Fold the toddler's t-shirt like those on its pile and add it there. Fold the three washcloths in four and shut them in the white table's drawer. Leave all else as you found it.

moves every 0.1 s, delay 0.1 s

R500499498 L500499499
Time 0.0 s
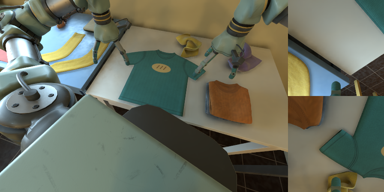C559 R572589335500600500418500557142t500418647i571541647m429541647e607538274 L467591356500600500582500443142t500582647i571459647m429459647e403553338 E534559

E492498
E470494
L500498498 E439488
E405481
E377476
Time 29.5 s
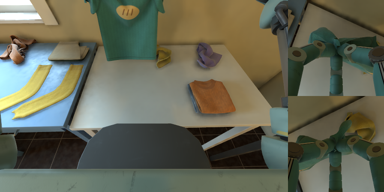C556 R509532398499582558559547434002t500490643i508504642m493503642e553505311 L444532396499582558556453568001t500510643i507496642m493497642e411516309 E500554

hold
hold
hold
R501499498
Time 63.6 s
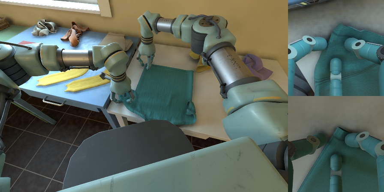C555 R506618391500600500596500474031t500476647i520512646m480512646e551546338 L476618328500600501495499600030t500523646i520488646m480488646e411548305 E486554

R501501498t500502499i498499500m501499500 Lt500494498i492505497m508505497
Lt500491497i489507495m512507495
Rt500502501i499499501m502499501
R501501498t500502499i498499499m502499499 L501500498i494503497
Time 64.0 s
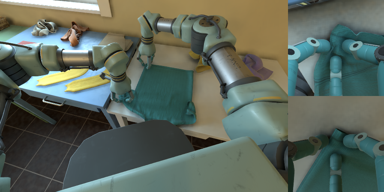C555 R506618391500600500596500474026t500479646i518510646m482510646e551546338 L476618328500600501495499600016t500517645i514492644m487492644e411548305 E486554

Rt500502501i499499501m501499501 L501500499t500497499i496502498m504502498
Rt500502499i497498499m503499499 L501500499t500498500i498501500m502501500
R501501498t500505499i494497498m506497498 Lt500499501i499500501m500500501
Rt500508496i490494495m511494495 Lt500501501i501499501m499500501
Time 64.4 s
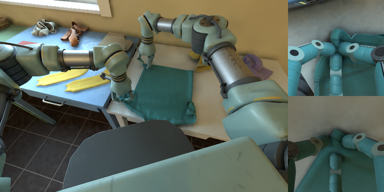C555 R506618391500600500596500474022t500481646i516509646m483509646e551546338 L477619328500600500495500600005t500512643i509495642m492495642e412548305 E486554

Rt500507497i491495496 Lt500499500i499500500m501501500
Rt500505498 Lt500497499i496502498m504503498
R501499498 L501500499t500496499i495503498
Ri496498499 Lm504503498
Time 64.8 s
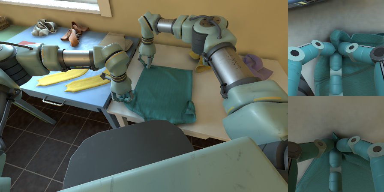C555 R506619391500600500597500474006t500488643i509505643m491504642e552547338 L477618328500600500495500600005t500512644i509495643m492495643e412548305 E486554

Rt500503499m504499499 L501500499
R502499498 L502500500i495503498m505503498
R503499498m505498499 L503500500t500496499
Rt500503499i495497498
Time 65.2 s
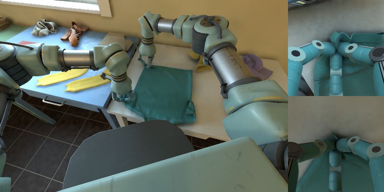C555 R506619391500600500597500474005t500489644i509505643m491504643e552547338 L477618328500600500495500600004t500511644i509495643m492496643e412548305 E486554

Rt500504499 Li494503497
Lt500496498m506503497
Ri494497497m505498497 Li494504497
Rt500504498m506498497
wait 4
R501498498500500501500 L501498499
R501497498 L502495499
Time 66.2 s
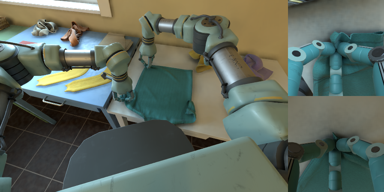C555 R507619391500600500597500474004t500490644i509505644m492503643e553546338 L478618329500600500495500600004t500511644i509495644m493496644e413548305 E486554

R502494497501500503500 L504490498
R502492496502500504500 L505485498t500495498
R503489496502500505500 L507481497
R503488496502500505500 L508479497
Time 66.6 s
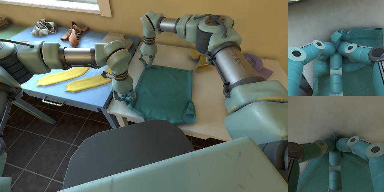C555 R508618390498600501596502474004t500490644i508505644m492503643e556546338 L479616328500600500495500600004t500511644i509495644m493496644e414547305 E486554

R503489496501500505500 L509480497
R505490496501500506500 L510481496i493504497m506504497
R505491496501500506500 L513482496500500501500
R507491497502500506500 L515483495501500502500
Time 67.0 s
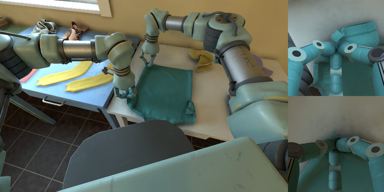C555 R508614389492600502596509474003t500490644i508505644m492503643e562545337 L482610328500600500495500600004t500511645i509495644m492496644e416542306 E486554

R508492496502500505500 L517484494501500503500t500494498i493504496m507504496
R509493496502500505500 L518485493
R510494496501500506500 L519487493501500502500
R510495496501500506500 L519490493501500502500
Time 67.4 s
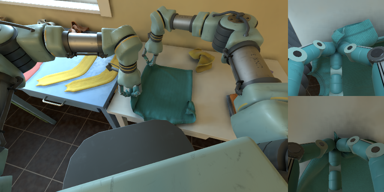C555 R511612389485599505595516474003t500490644i508505644m492503643e569544336 L487604326497600501495499600003t500511645i508495644m492496644e422538308 E486554

R510496496501500506500 L520492494501500502500t500494497
R510496495502500506500 L520494493500500502500i492504496
R510496495502500507500 L521495493
R511496495502500507500 L521495493500500502500
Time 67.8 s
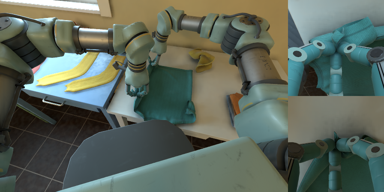C555 R514611388478597506594523475003t500490644i508505644m492503643e577545335 L494602324494600502495498600003t500510645i508495645m492496644e429535309 E486554

R511497496502500507500 L521496493m508504496
R511497495502500507500 L521497493501500502500
R511498496502500507500 L520499493501500501500
R510498495502500506500 L520500493
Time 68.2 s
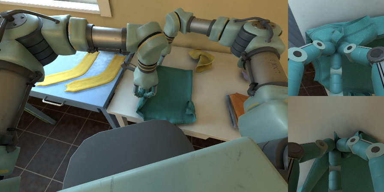C555 R518610387470595508592531475003t500490644i508505644m492503643e585547332 L501601322492600502495498600003t500510645i508495645m493496645e437534310 E486554

R511500496501500506500 L520503493
R510501496501500506500 L520506493
R510502496501500506500 L519508494
R510502496502500506500 L519510494
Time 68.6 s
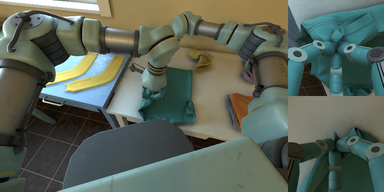C555 R521610386463592510589539476003t500490644i508505644m492503643e592550329 L508602321492600502495497600003t500510645i508495645m493496645e444535311 E486554

R510502496502500506500 L518511494
R509503496502500506500 L517512495
R509504496502500506500 L515513495
R508505496502500505500 L514514496
